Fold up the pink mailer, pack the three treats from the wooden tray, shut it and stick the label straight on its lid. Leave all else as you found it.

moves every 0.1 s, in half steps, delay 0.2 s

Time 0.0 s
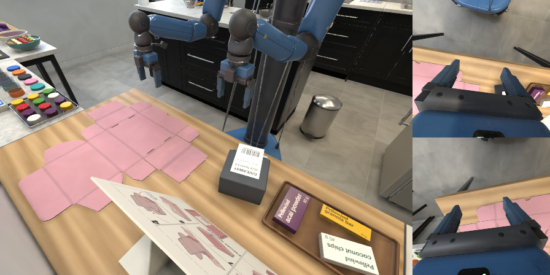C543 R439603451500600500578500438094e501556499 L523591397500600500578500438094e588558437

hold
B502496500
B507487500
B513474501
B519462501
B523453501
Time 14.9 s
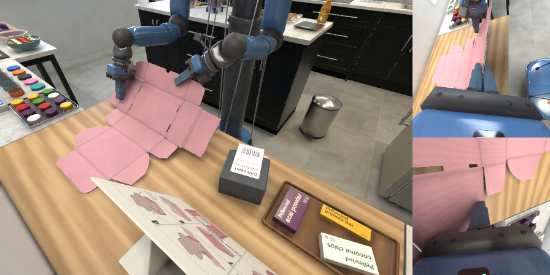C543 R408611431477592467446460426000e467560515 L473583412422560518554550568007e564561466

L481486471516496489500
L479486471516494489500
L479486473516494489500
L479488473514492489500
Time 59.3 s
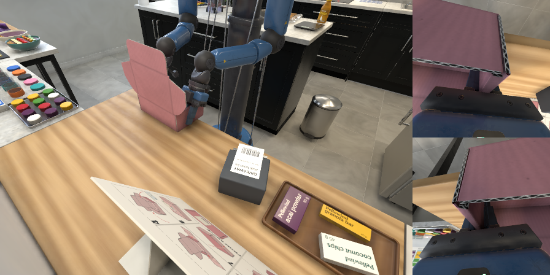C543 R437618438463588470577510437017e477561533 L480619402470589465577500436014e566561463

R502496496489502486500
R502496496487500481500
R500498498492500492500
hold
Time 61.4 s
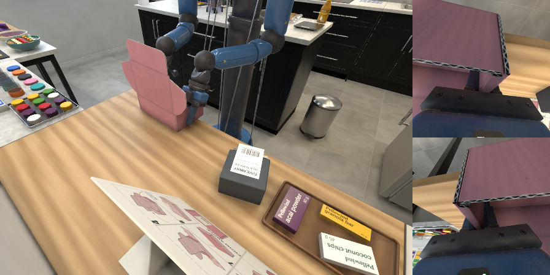C543 R437617437464588469577510437016e477561533 L480619402470589465577500436014e566561463

R498532504508502508500
R498540504
R498542502
R498546502
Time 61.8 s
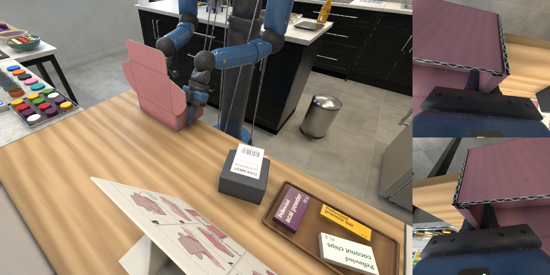C543 R437619437463588470576510436018e477561532 L480619402470589465577500436014e566561463

R498544502
R498502496500500500507 L498504496500500500500
hold
hold
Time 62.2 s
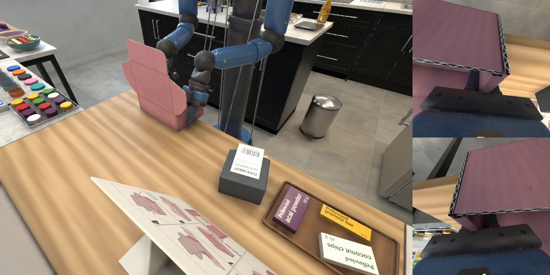C543 R437620438463588470577510436018e476561532 L481619402471589464577500436014e566561463

hold
hold
R500502500500500502500 L500504498500500500516
R500506500494500496500
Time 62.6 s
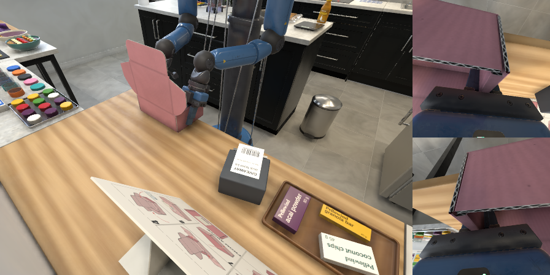C543 R437620437464588470577509436017e477561532 L481619401471589465577500436014e566561463

R502508496488500492500 L500504494500500500497
R509506476488498494507 L509506474498500502500
R516506453494496498500 L522506449498500502497
R516506439 L531508421498500502497
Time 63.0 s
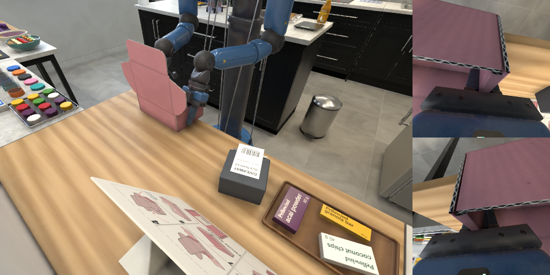C543 R438620437468589467576504435016e477561533 L480619401471589465577500436019e565561463

R516506439498496502500 L536510399498498502497
R512510444500496502507 L538510399498496500497
R510510448 L535510417500496500500
R510510448500494500500 L526510445
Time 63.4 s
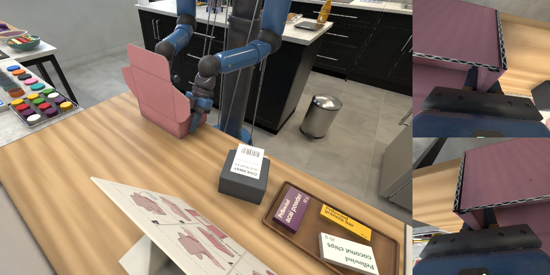C543 R442619423469588464577501436015e474561520 L486619385470588464578500437031e560561460

R510510448500494500514 L519510471
R503510470 L515510485500498500513
hold
hold
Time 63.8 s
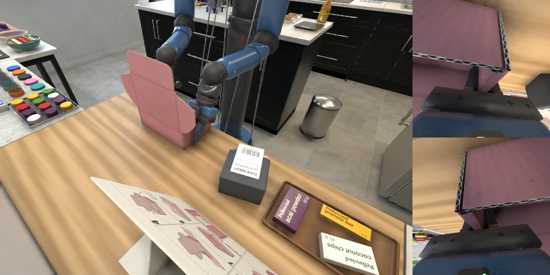C543 R445619411470588464579501438014e473560511 L488619376471588463578500438015e558561457

hold
hold
hold
hold
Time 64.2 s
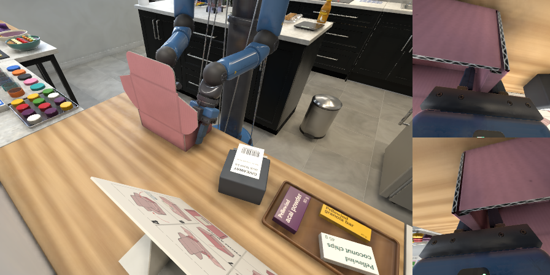C543 R445619410470588463579501439030e473559510 L489619376472589463579500438030e558561457

R500482498 L498482502500500502500
R502456498498498502500 L496456506
R502444498 L496444504498500502500
R502446502500500500500 L500444504
R500446504 L502444502
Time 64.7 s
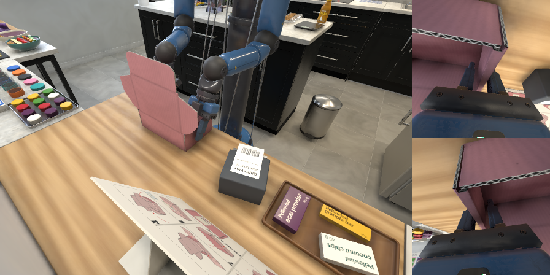C543 R446612409470588462580501440030e473560511 L489612376471588463579500439030e559561458

R498448504 L504448498500500500540
R491454516 L517456487502500500540
R481460533 L533462473502500500540
R466470557 L556472458502500498540
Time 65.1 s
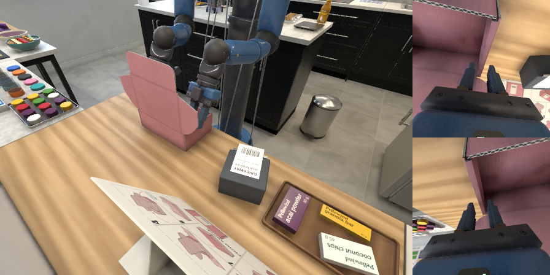C543 R445600412470588463579501439030e473560512 L491600376471588463579500439030e558561458

R455476576 L574478447502500498540
R451478586 L582480443502500498540
R449476586 L582480441502500498537
R449478586 L582480439
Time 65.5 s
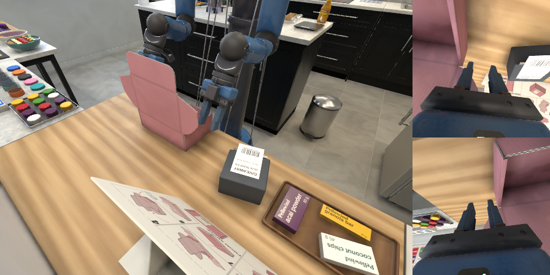C543 R436594427470588463580501439030e475561524 L505595365472589465579501438051e557561454

R449480586 L584482439502500496500
R449478584 L582482441
R449478584 L580484441
R449478586500502502500 L578496439502498496500
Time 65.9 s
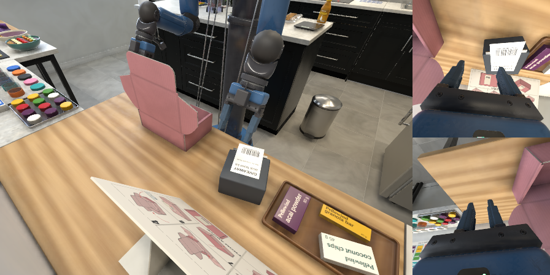C543 R425589446471588462580501440030e480560535 L523591351473590466578500438074e557560446

R449478586 L577512437504500496500
R449478586 L575524435504500496500
R449478586502502500500 L573530433502500496500
R449480584 L571532433502500496500
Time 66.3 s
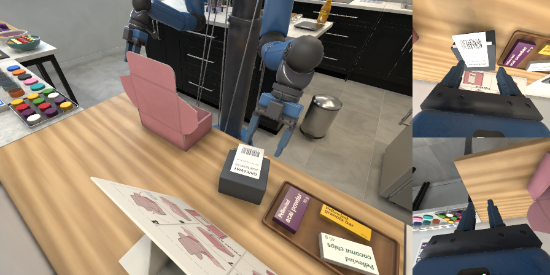C543 R416585463470588462579501439030e487559538 L538592339474591468578501438074e558558436

R451480578 L569536433504500496500
R468488549 L559546432506498494500
R489496518 L544552438506498494500
R498500502 L524534461
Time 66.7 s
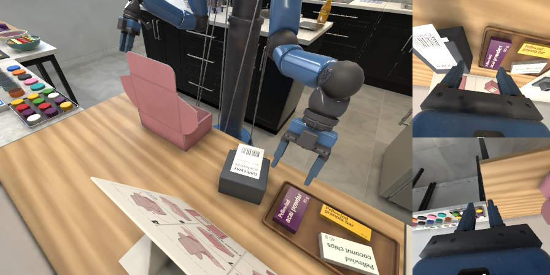C543 R406580481470588463579501439030e491559533 L555601321477593472578501438074e563551418

L506512488500500498500
hold
L498498502
hold
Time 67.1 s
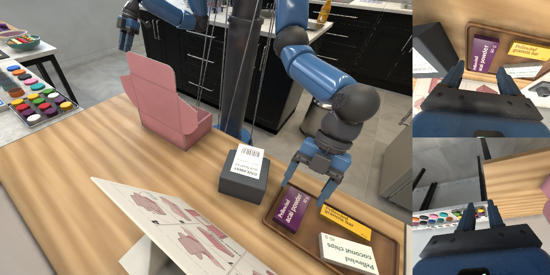C543 R406580481470588463579501439030e491559533 L558606316478594473578501438074e564547412

hold
L496532490500500500497
L493562484500500498500
L493556486
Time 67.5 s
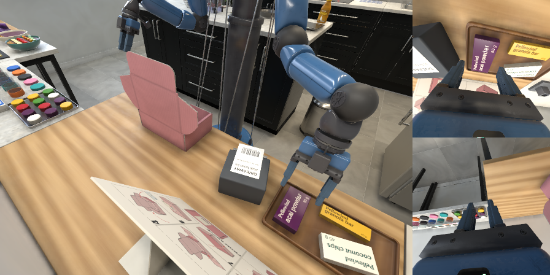C543 R405580482470588463579501438030e491559533 L557606316478594473579500438074e564547412

L494538492
L496528496
L498524500500500500497
L498512498
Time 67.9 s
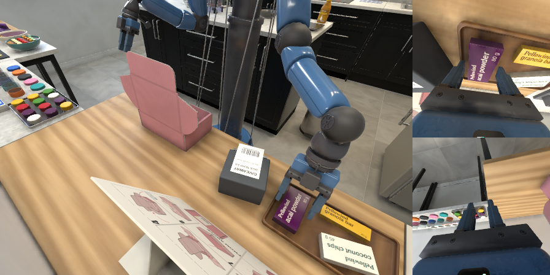C543 R405580482470588463579501438030e491559533 L556619313479594473578500438071e563544407

L500512500500500500497
hold
L502512500500500498497
hold
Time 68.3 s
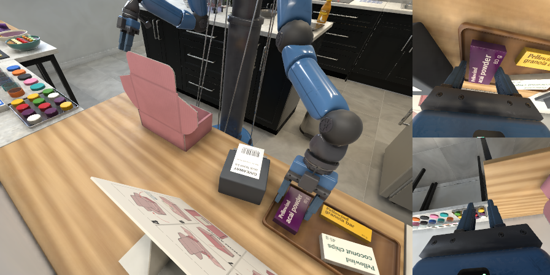C543 R405580482470588463579501438030e491559533 L556619313478594474578501438065e564543405

L500512500498500498497
hold
L502512500498500498497
hold
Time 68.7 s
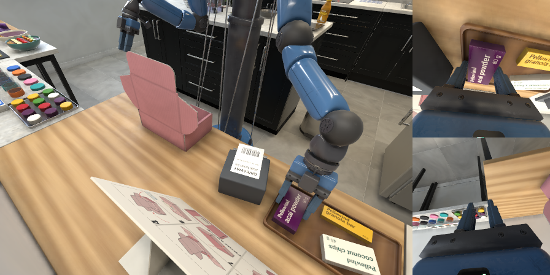C543 R405580482470588463579501438030e491559533 L555619313478594473578501438060e564543405

L502512500500500496497
hold
hold
hold
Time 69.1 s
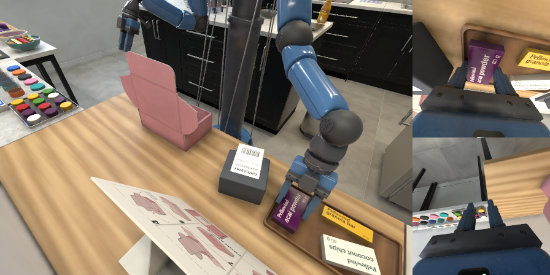C543 R405580482470588463579501438030e491559533 L555619313478594474578501438058e563543406

L506480504
L510444510
L507414520
L499404538498500500500
L470416549498500502500
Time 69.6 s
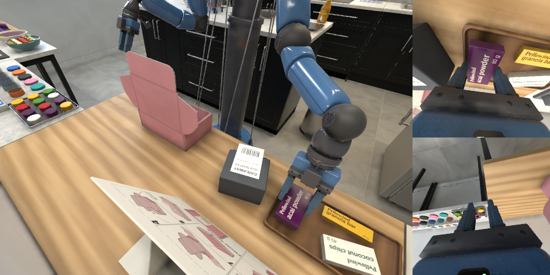C543 R406580481470588463579501438030e491559533 L556613314479594474578500438057e563545409

L442440554496500502500
L427466565
L427484577
L429492583502500500500
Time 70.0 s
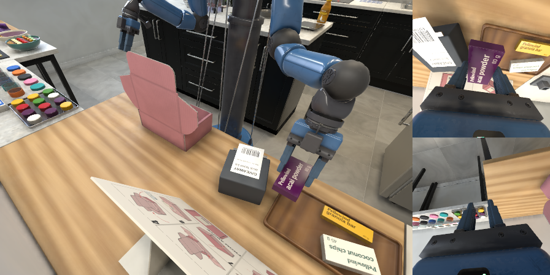C543 R406580482470588463579501438030e491559533 L551596324478593471579499438057e561552420

L429492585
L429490587
L431490587502500500500
L429492587
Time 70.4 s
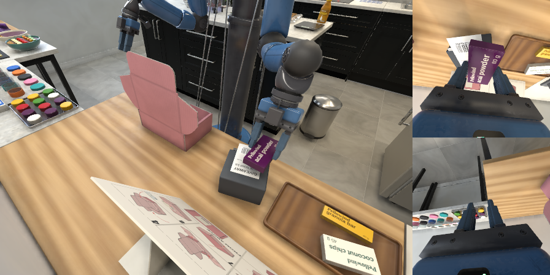C543 R405580481470588463579501438030e491559533 L535593342479593471579499438057e557558436

L429492583
L425496579502500500500
L423500577
R500500500 L419502573502500500500
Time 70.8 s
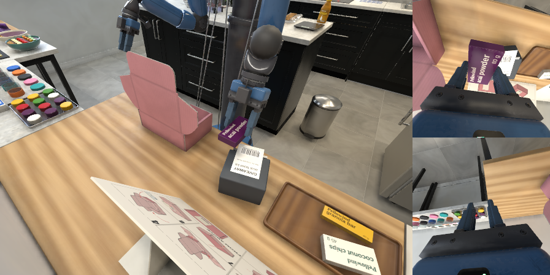C543 R405580482470588463579501438030e491559533 L518591363479594472579499439057e557561452

L415502571504500500500
L411504569
L411506567502500500500
L413506567502500500500
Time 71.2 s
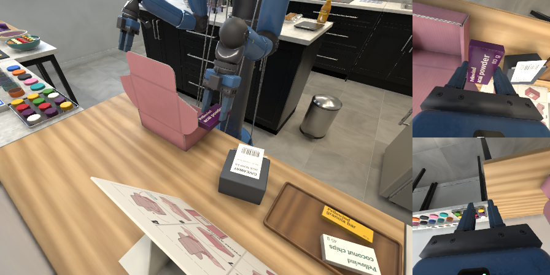C543 R405580482470588463579501438030e491559533 L500592380480594473579499439057e557561456

L413506567502500500500
L410510563
L406514556500500502500
L406516554498500504500
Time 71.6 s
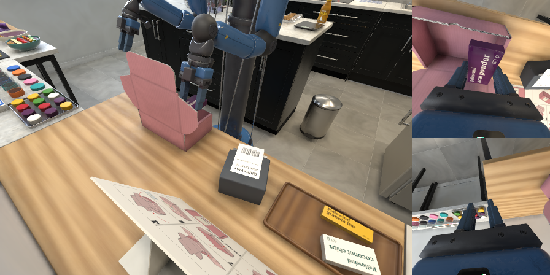C543 R405580482470588463579501438030e491559533 L481593395481595474580499439057e553561455

L412516553
L447508532
L482500509
L500500500
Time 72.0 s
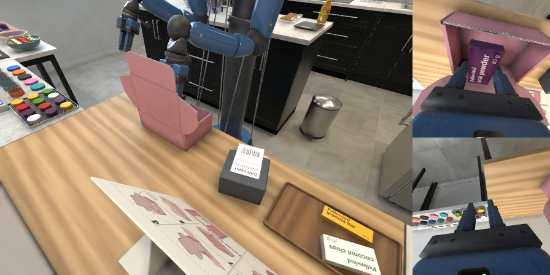C543 R405580482470588463579501438030e491559533 L464597406480594473580499440057e546560453

hold
hold
hold
L500498500
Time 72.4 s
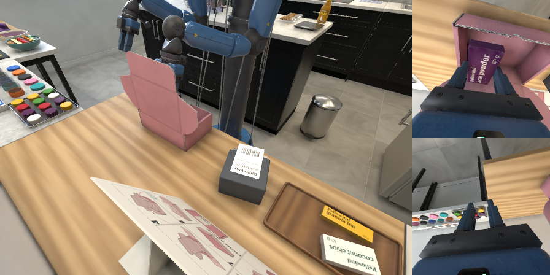C543 R405580482470588463579501438030e491559533 L462597407480594473580500439057e545559453

hold
hold
hold
L490530500
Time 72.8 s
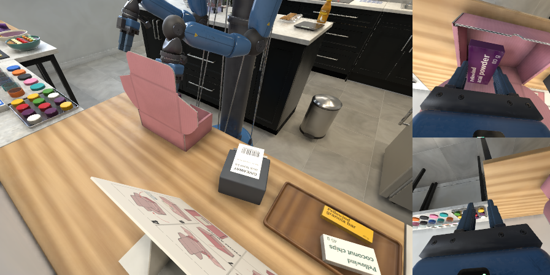C543 R405580482470588463579501438030e491559533 L462597407480594473580500439057e545560453

L480560497
L484572497
L494568498
L500560500
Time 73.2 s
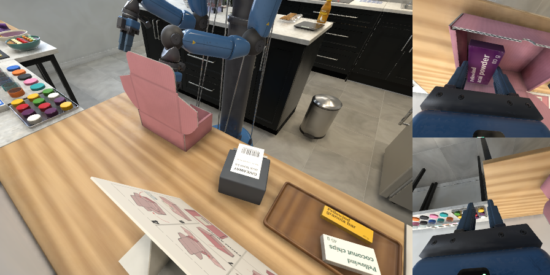C543 R405580482470588463579501438030e491559533 L459608406480594473580500439057e544559453

L502546500
L502532500
L500520500498500500504
L500508502
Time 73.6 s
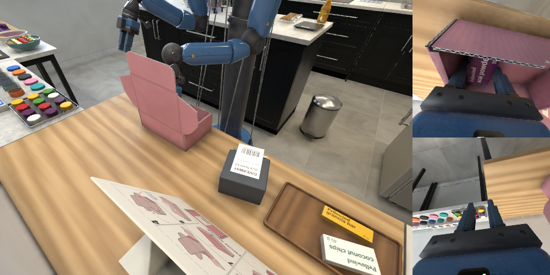C543 R405580482470588463579501438030e491559533 L459618406480594473580500439057e544559453

L500502502
hold
hold
hold
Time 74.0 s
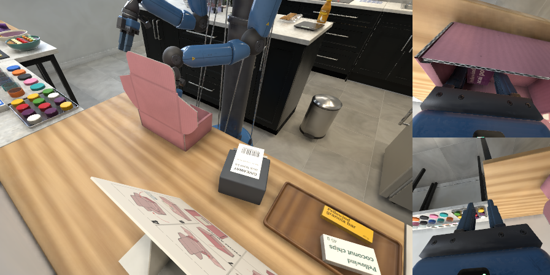C543 R405580482470588463579501438030e491559533 L459620406480594472580499439061e544559453

hold
L500500500
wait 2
L500474500
L500446500
L504426506
L510416512500500500497
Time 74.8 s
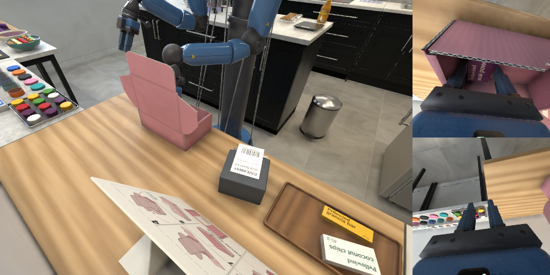C543 R405580482470588463579501438030e491559533 L459616406480594472579499439061e544559453

L517416523
L525422533
L534430547
L540440552502500500497
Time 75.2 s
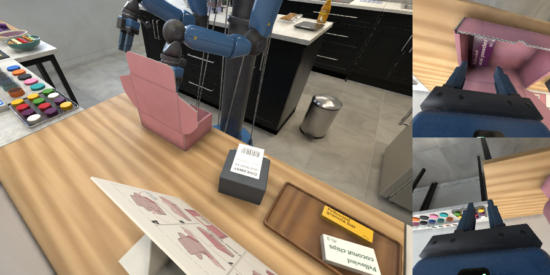C543 R405580482470588463579501438030e491559533 L461598410479594472579500439059e546560454

L527466535
L510490512500500498497
hold
hold
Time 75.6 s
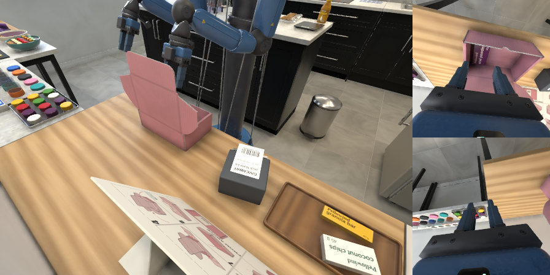C543 R406580482470588463579501438030e491559533 L468588418479594473579500439052e551560457

hold
hold
B501503500
L500500500500500500497 B506513500
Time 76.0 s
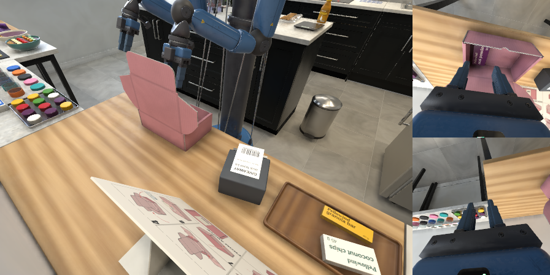C543 R405580482470588463579501438030e491559533 L468588418480594473579499439052e551560457

B512528499
B517541499
L508504488502500502500 B520549500
B521553501
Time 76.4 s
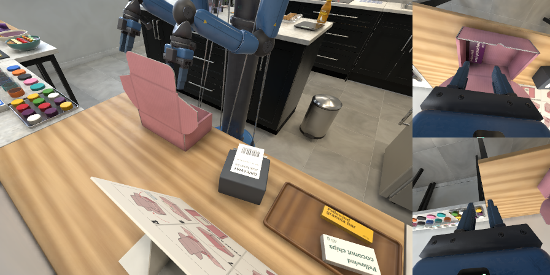C543 R409580476470588462579500438030e494559528 L471587412480594472579498439051e554560451

L504500496 B521551500
B518544500
B514534500
B509521500
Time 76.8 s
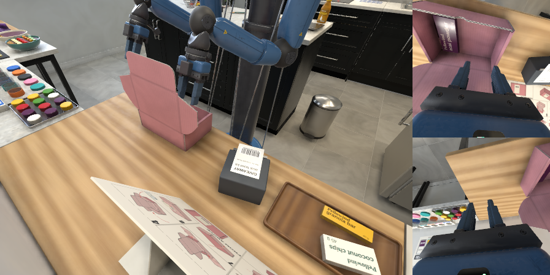C543 R423580452469588464579502438030e506559506 L485588388479594473579500439049e567560430

hold
hold
hold
hold
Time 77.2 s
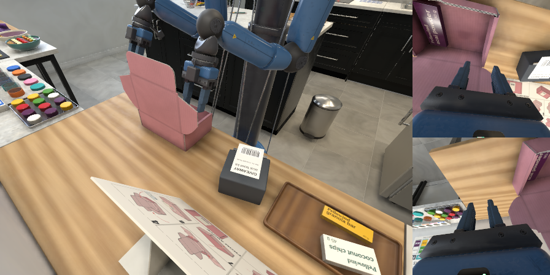C543 R426580444469588464579502438030e511559496 L489588381479594473579500439049e572560420

hold
hold
hold
hold
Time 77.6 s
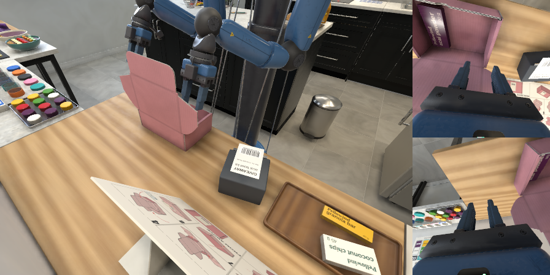C543 R425580446470588463579501438030e511559497 L488588383479594473579500439049e571560421

hold
hold
L535506475500516498500
L570512447500532496500
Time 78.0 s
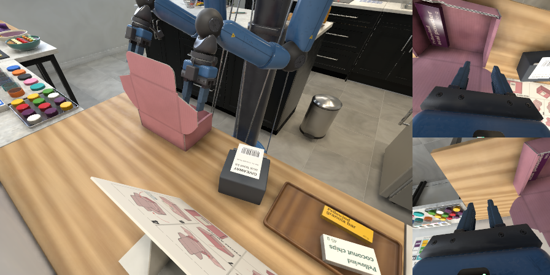C543 R426580446470588463579501438030e511559497 L488588382479594473579500439049e572560421

L584514437502536496500
L584514439500536496500
L582514441500536496500
L580514441500538494500
